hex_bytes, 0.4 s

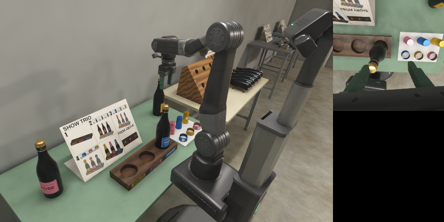R 38 480 1064, 0 100 0, 49 0 87, 76. Base. Camera 1609, 5 52 85, 100 -9 0

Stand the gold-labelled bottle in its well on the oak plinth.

B13BBD8357F37F76744EB800800800
